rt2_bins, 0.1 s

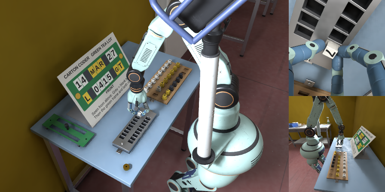R 304 170 39, -2 0 -100, 98 21 -2, 15, tips 0 -29 147, 8 5 145, -7 5 145. Base. Camera -329 809 1049, 48 -52 -71, -74 -68 0

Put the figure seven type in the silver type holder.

0 128 128 128 128 128 128 204 128 124 128 129 128 128 127 128 128 128 128 128
